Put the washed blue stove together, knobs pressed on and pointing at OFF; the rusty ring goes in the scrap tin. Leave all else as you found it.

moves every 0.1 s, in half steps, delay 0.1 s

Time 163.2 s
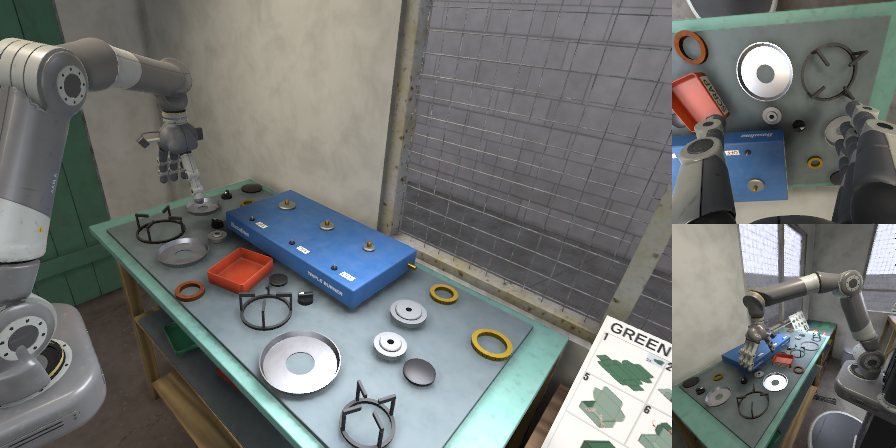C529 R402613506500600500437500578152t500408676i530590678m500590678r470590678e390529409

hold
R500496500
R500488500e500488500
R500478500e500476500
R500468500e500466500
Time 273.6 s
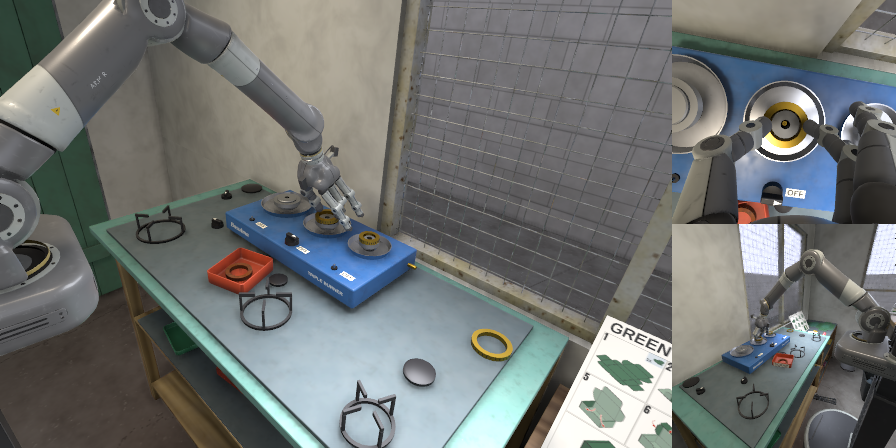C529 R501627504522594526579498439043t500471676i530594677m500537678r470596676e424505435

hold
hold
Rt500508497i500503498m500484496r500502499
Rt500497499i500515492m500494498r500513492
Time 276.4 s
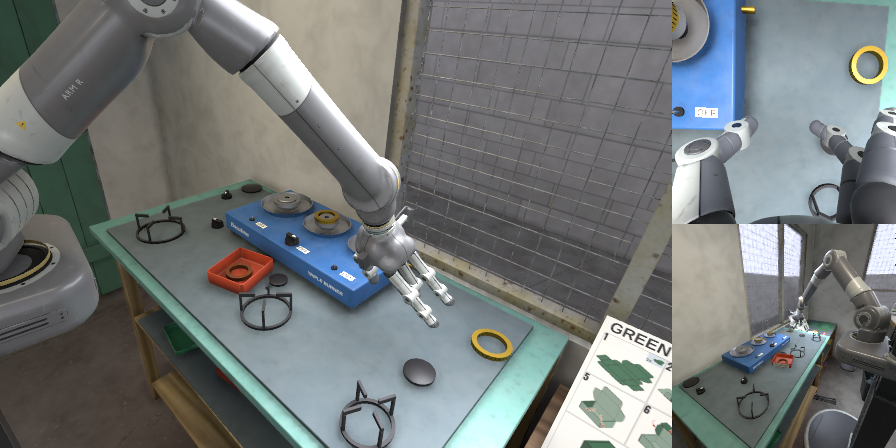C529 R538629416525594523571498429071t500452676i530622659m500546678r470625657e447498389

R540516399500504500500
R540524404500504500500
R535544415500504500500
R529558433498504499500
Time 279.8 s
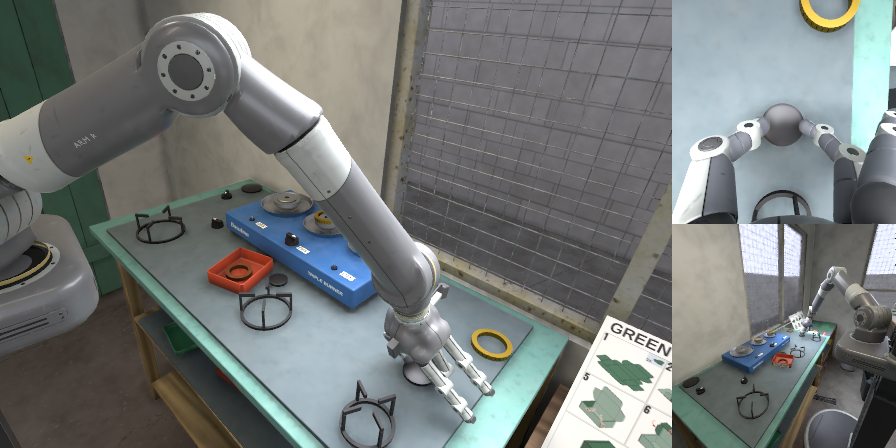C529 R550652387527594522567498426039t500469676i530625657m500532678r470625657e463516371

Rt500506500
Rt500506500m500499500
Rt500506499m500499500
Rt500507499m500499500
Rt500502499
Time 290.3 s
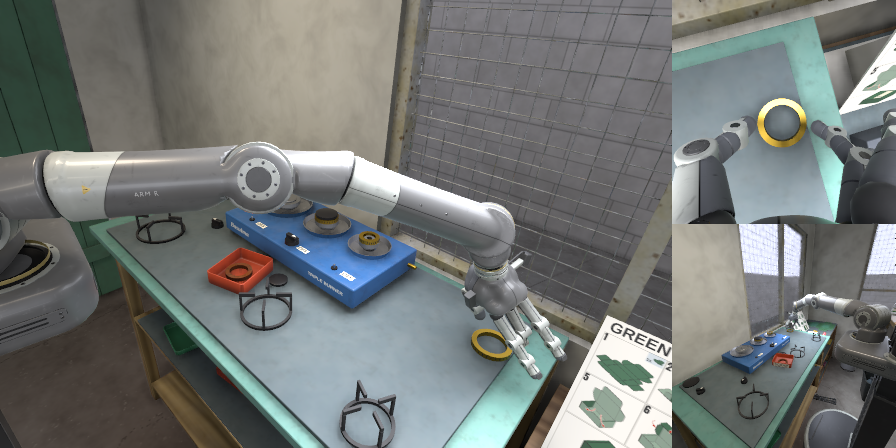C529 R594645407535593515544498410075t500450676i530625657m500548678r470622660e474558390

hold
hold
hold
R500512500
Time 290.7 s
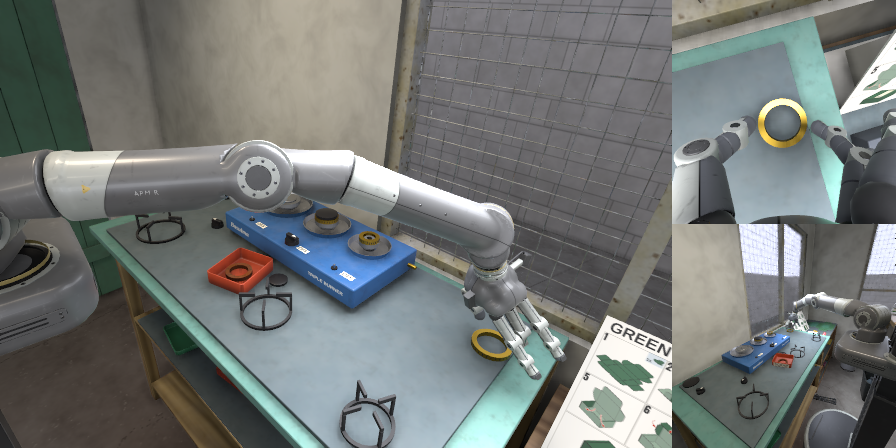C529 R594646407535593515544498410075t500450676i530625657m500548678r470622660e474557390

R498524499
R498528499
R500524500
R499518502
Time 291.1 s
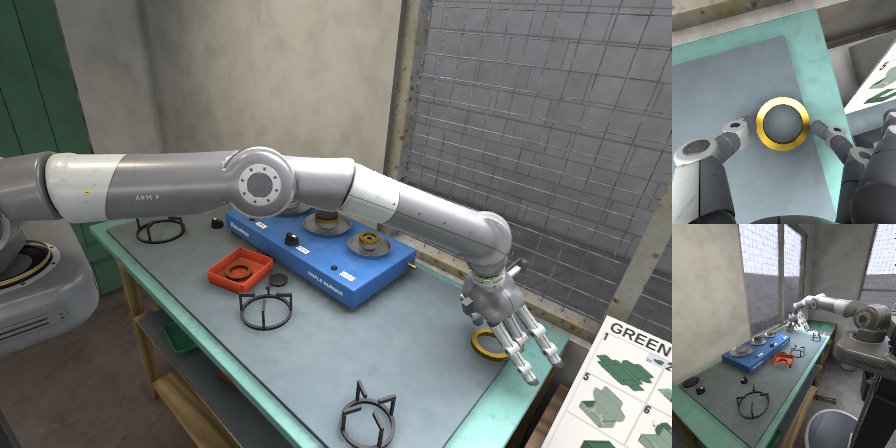C529 R594650407535593515544498410075t500450676i530625657m500548678r470622660e475560390

R498512499
R500506500
R500502500
hold
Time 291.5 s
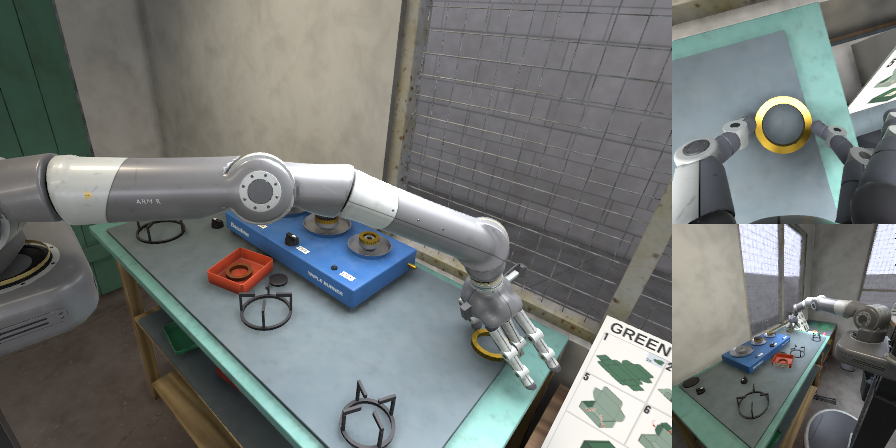C529 R594653407535593515544498410075t500450676i530625657m500548678r470622660e475562390

hold
Rt500504500m500496500r500503497
Rt500505500m500495500
Rt500505500m500495500
Rt500505500m500495500
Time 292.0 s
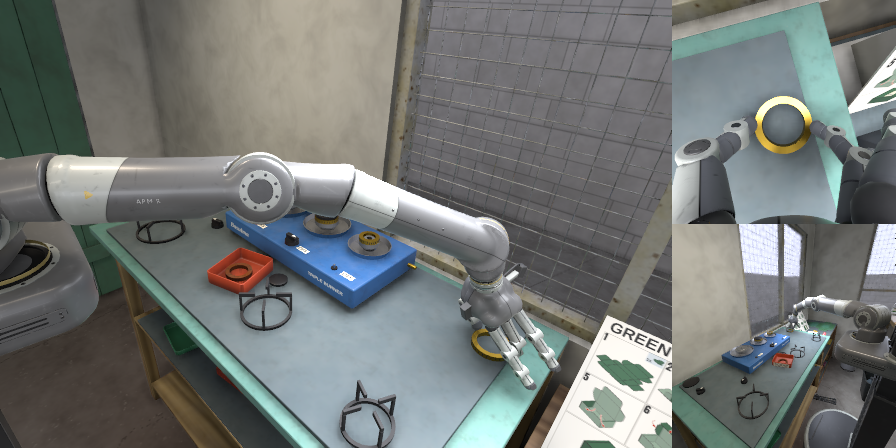C529 R594653407535593515544498410070t500452676i530625657m500545678r470621660e475562390

Rt500505500m500495500
Rt500505500m500495500
Rt500505500m500501500
Rt500505500m500501500
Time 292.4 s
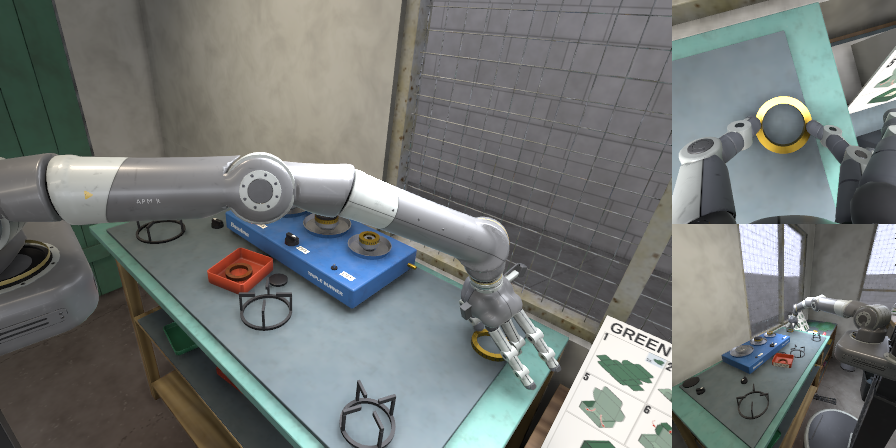C529 R594653407535593515544498410062t500456676i530625657m500541678r470621660e475562390

Rt500506500
Rt500506500
Rt500506500
Rt500506500
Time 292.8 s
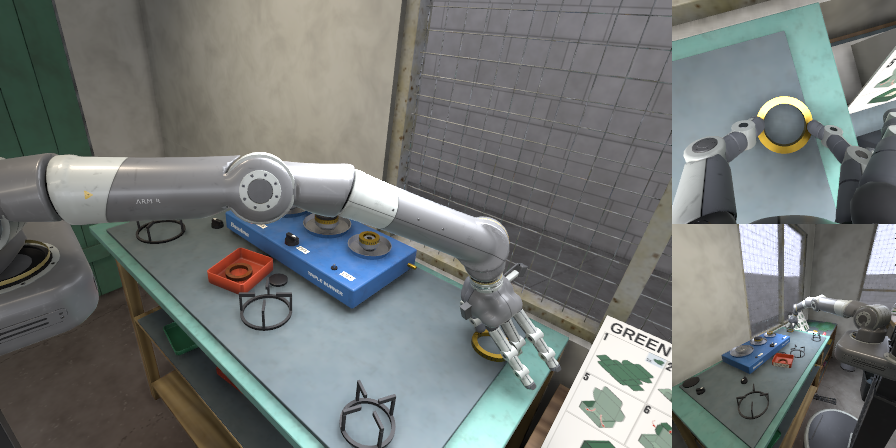C529 R594652407535593515544498410058t500462676i530625657m500543678r470621660e475562390

Rt500506500
Rt500502500m500498500
Rt500505499i500498502m500491499r500502498
Rt500509497i500494505m500484497r500498501
Rt500511496i500493506m500481496r500494505
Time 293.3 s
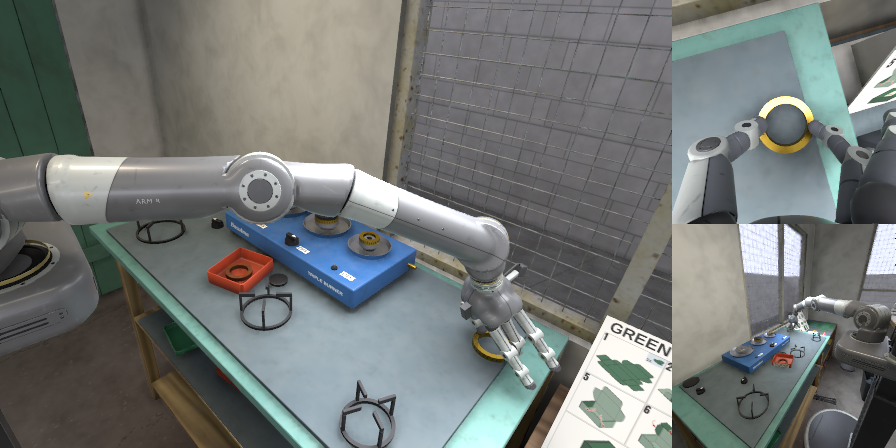C529 R594652407535593515544498410056t500465677i530624657m500544678r470621661e475562390

Ri500492506r500493505
Rt500511497i500492506r500495504
Ri500492506r500495503
Ri500492505r500494504
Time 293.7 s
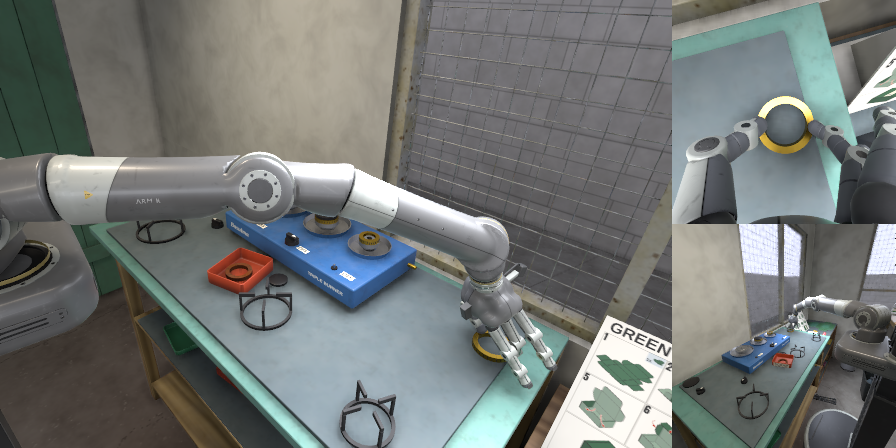C529 R594652407535593515544497410056t500465676i530615664m500544678r470612667e475562390

Ri500492505
R500498500i500492505r500494503
R500494500i500492505
R500482500i500492504r500496502
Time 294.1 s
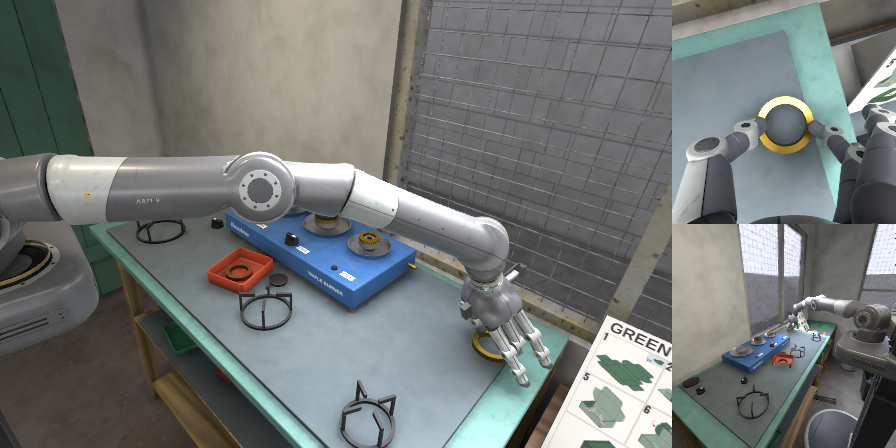C529 R594652407535593515544498410056t500465676i530606670m500544678r470606671e475562390

R499466502i500492504r500495503
R494438505i500494503r500494503
R489412512
R473404528499498502500
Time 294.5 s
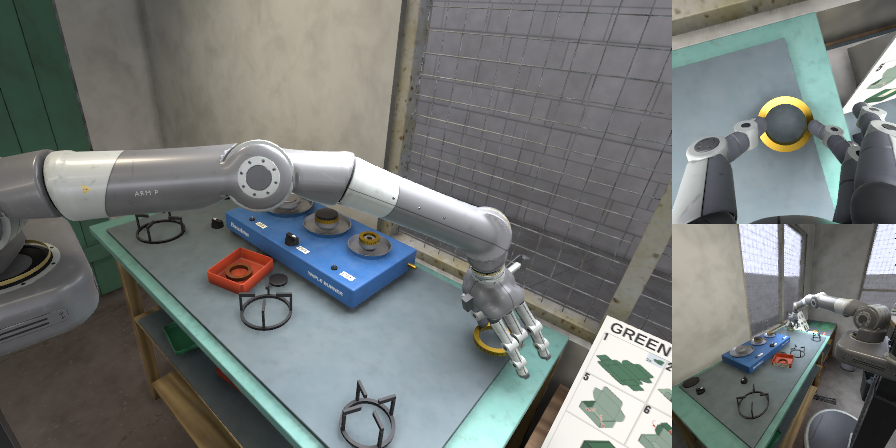C529 R593645408535593515544498410056t500465676i530597675m500544678r470600675e474555391

R456416543r500498501
R442438560499498502500
R429458570500496500500
R423476576500496500500
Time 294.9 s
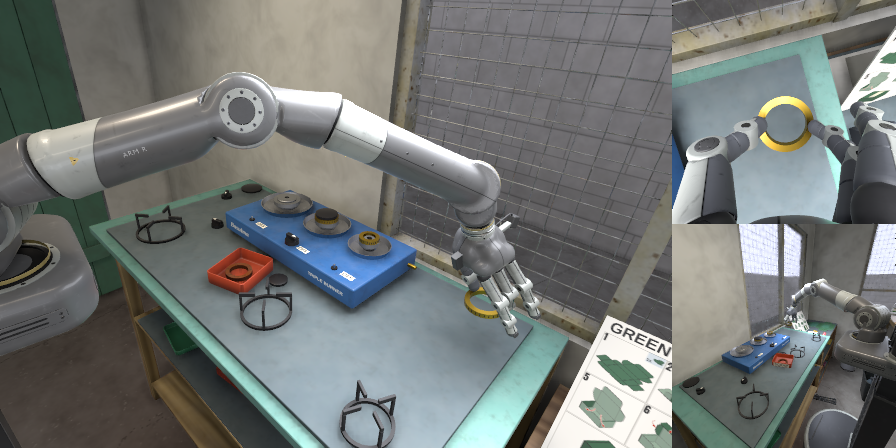C529 R585627417535593515545497411056t500465676i530595676m500544678r470596676e467533398

R423486576499496502500
R425492577499496502500
R425492577499496502500
R422490577499496502500
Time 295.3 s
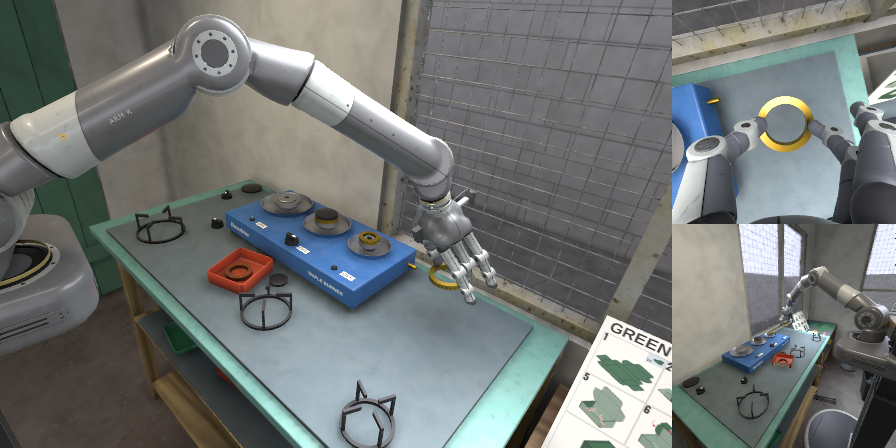C529 R568624434535592516548497412056t500465676i530595676m500544678r470596676e456517408

R422490577
R424492579500496500500
R425492577
R425490577501496503500
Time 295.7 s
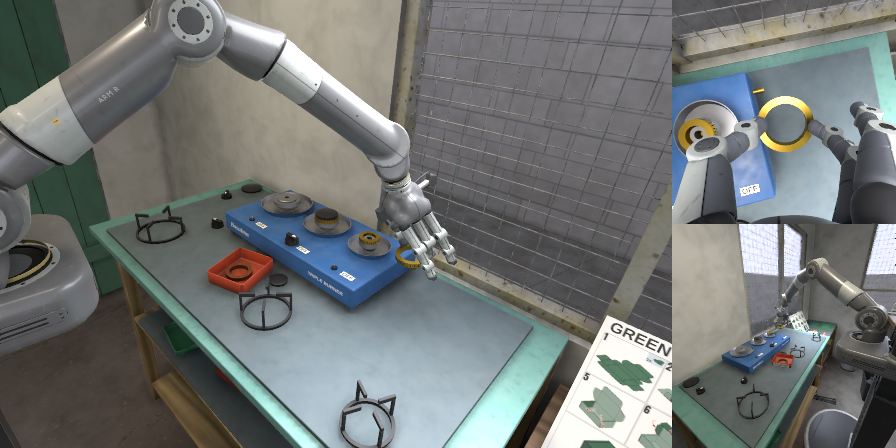C529 R551622451534592517550497414056t500465676i530595676m500544678r470596676e445509417

R425490577501496503500
R425492577500496500500
R423492576500496500500
R423490576499496502500
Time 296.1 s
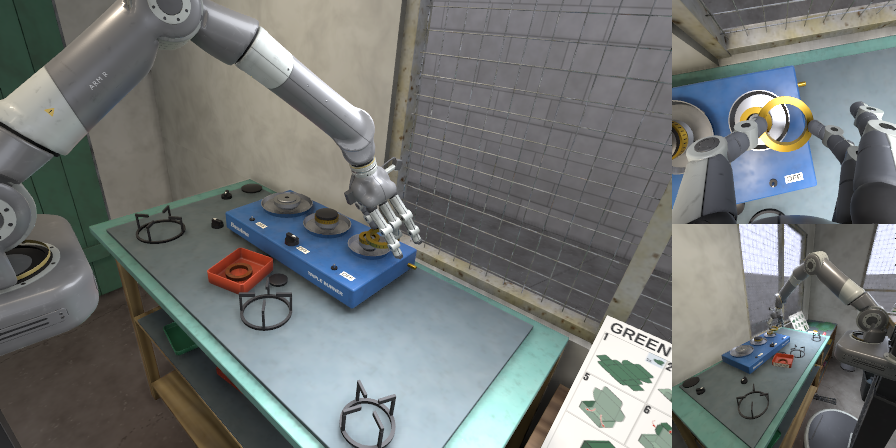C529 R534620469533593518553497415056t500465676i530595676m500544678r470596676e433504425

R424490579499496502500
R424492579500496500500
R422492577500496500500
R423490576500496500500
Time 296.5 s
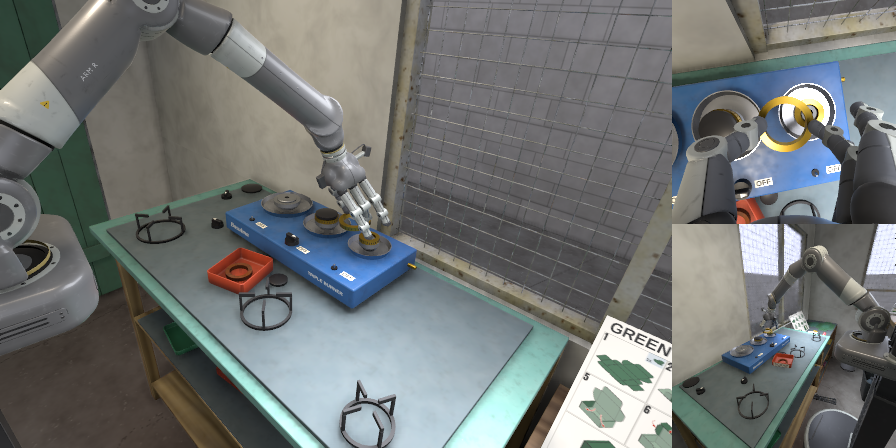C529 R517618486533593519555497417056t500465676i530595676m500544678r470596676e422501433

R425490577500496500500
R425492577500496500500
R425492577500496500500
R425490577500496500500
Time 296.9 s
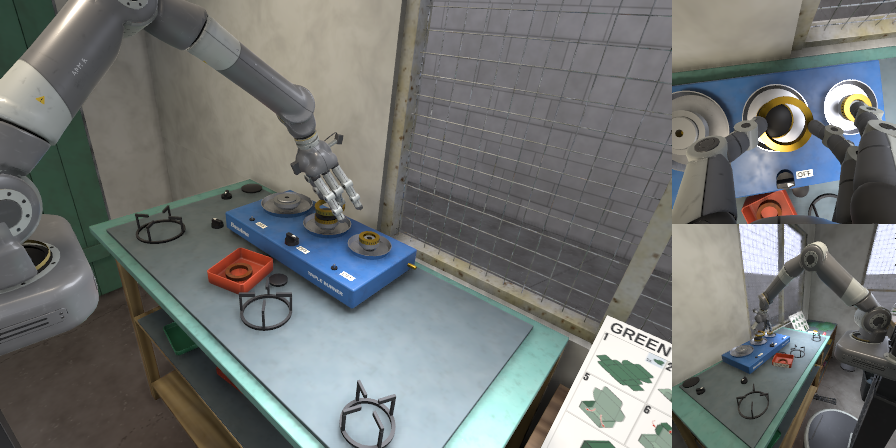C529 R500617503532593519558497418056t500465676i530595676m500544678r470596676e410501440

R425492577500496500500
R423494576500496500500
R424498574500496500500
R426508575500496500500
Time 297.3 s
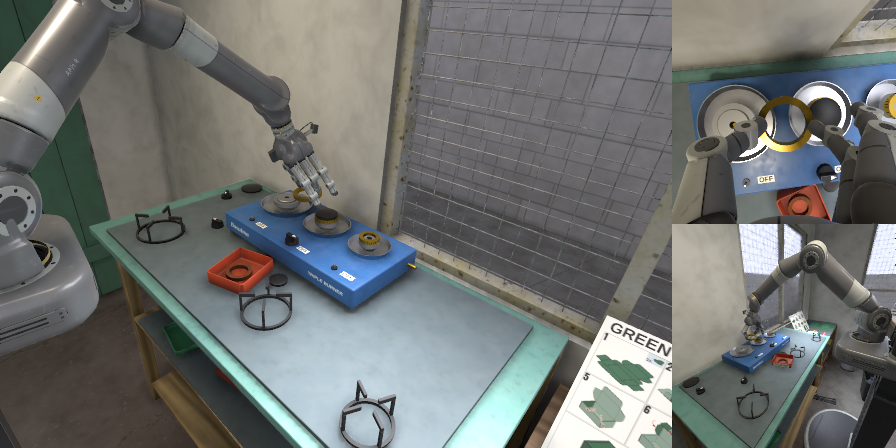C529 R483615521532593520560497420056t500465676i530595676m500544678r470596676e399504446

R433520568500496500500
R457528545
R481528521
R495516504
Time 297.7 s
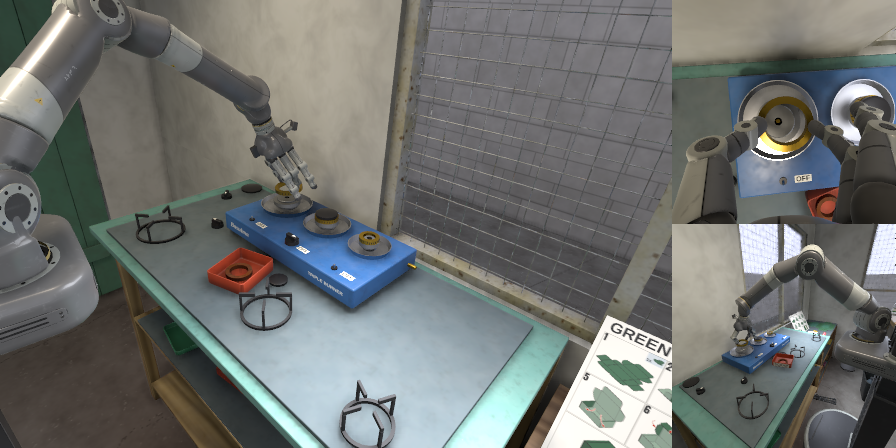C529 R470619535531593520562496421056t500465676i530595676m500544678r470596676e392510452

R500504500
hold
hold
hold
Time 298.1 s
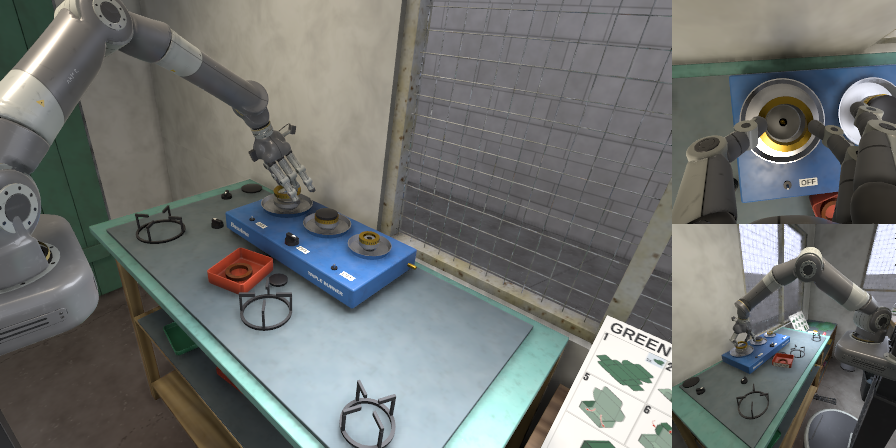C529 R469622536531593521562497422056t500465676i530595676m500544678r470596676e392512453

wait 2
R498510499
R497520501
R499522502
R499516502
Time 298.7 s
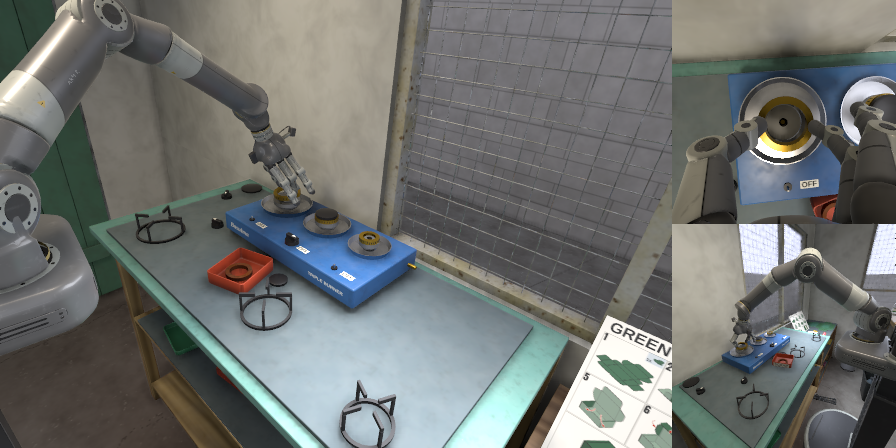C529 R469624536531593521562497422056t500465676i530595676m500544678r470596676e392513454

R500512500
R500508500
R500504500
hold
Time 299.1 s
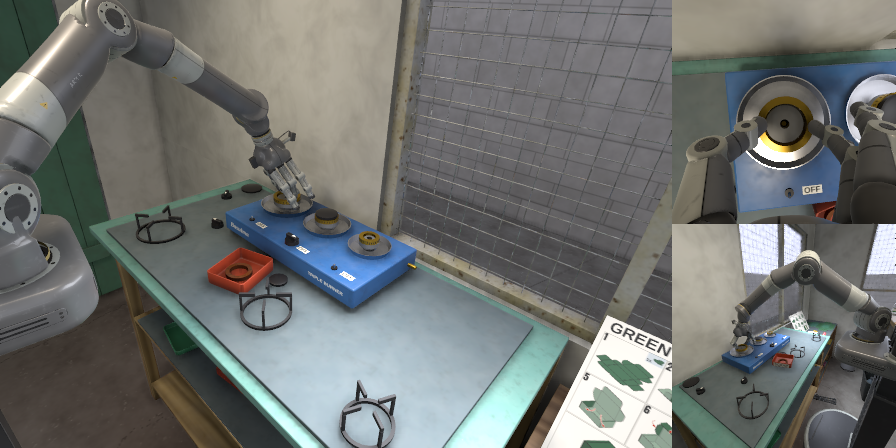C529 R469627536531593521562497421056t500465676i530595676m500544678r470596676e392514455

hold
R500500500
R503500502
R499498502
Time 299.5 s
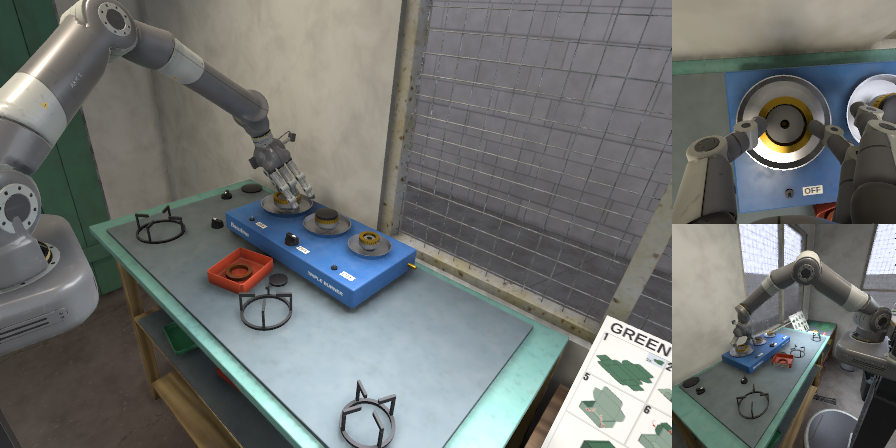C529 R469627536531593521562497422056t500465676i530595676m500544678r470596676e392515455

R496498499
R495498497
R499498494
R503498495
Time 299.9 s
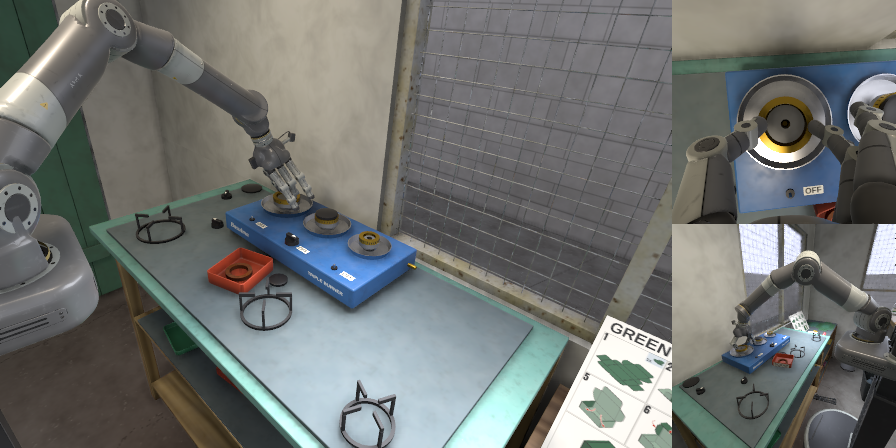C529 R468627536531593521562497422056t500465676i530595676m500544678r470596676e392514455

R505500496
R503500499
R500500500
R499498502
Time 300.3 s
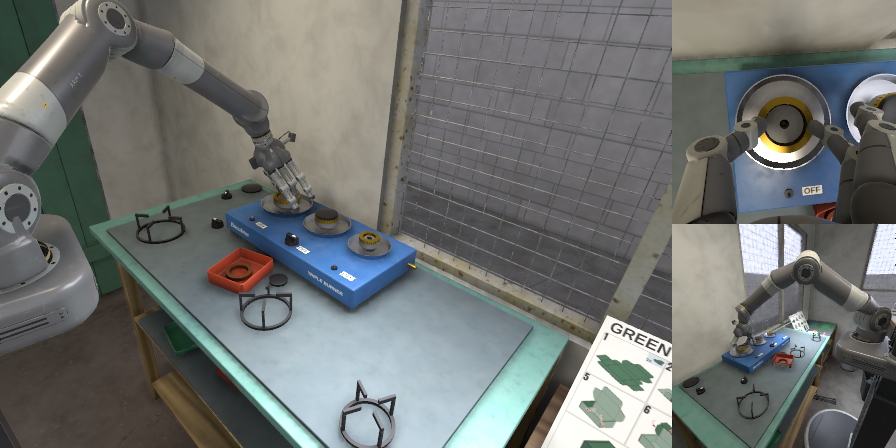C529 R469627536531593521562497422056t500465676i530595676m500544678r470596676e393514455

hold
hold
hold
Rt500509498i500502499m500484497r500502499
Rt500498499i500514492m500493499r500514492
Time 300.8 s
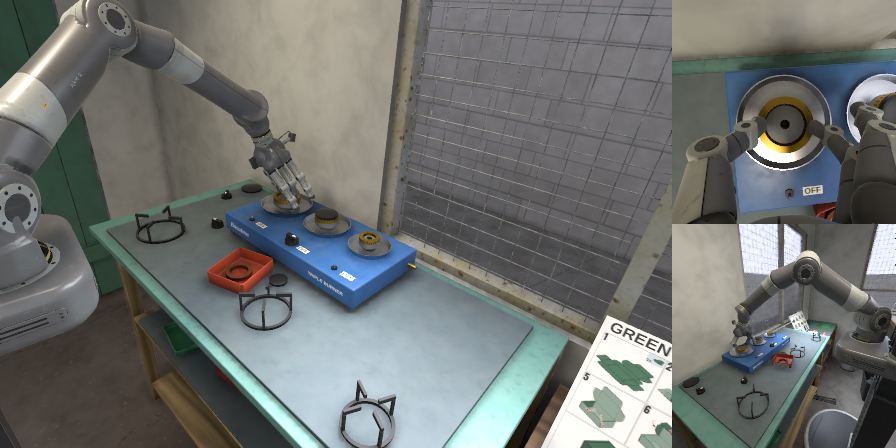C529 R469627536531593521562497421056t500465676i530595676m500544678r470596676e392514455

Rt500486500i500520488m500504500r500517490
Rt500482500i500521487m500509500r500522485
Rt500483500i500519487r500516489
Rt500490500r500513490
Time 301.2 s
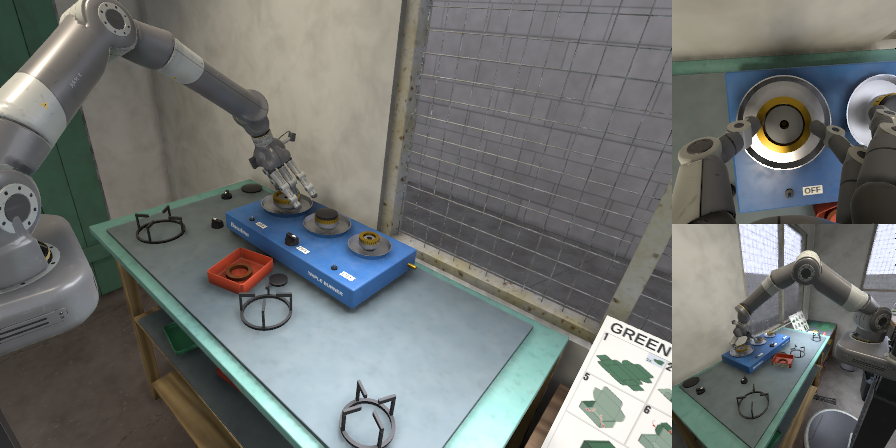C529 R469627536531593521562497422073t500452676i530616664m500548678r470615664e392514455

R501492498t500496500
R497480498e502484489
R475472490500496500500r500502498
R453470480500494500500
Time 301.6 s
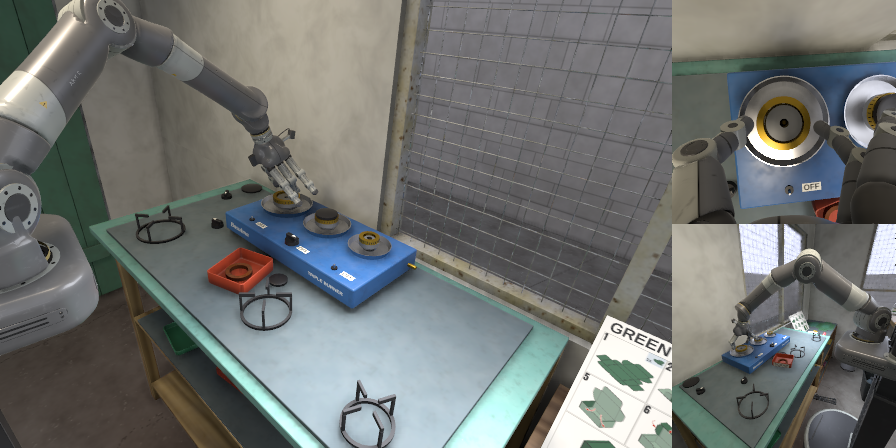C529 R468624536531593521562497422083t500446676i530623658m500552678r470623659e393513454

R429474473500492500500
R415482465500490500500
R409488464499488502500
R409490464499488502500
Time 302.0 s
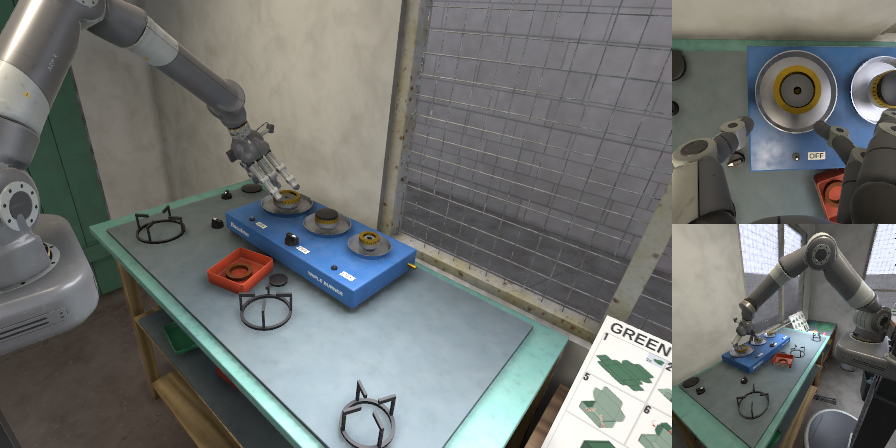C529 R451620529530593524568497426083t500446676i530623658m500552678r470623659e384502447

R413492464499490502500
R421492467498490499500
R441494476498492499500
R461496485499496502500
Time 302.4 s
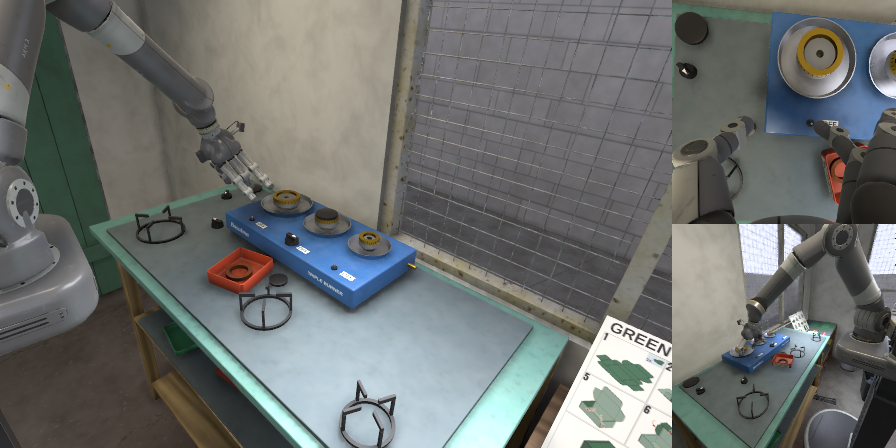C529 R433618522528592526574497432083t500446676i530623658m500552678r470623659e374493438

R483500493499498502500
hold
R500500500
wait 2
B500500496
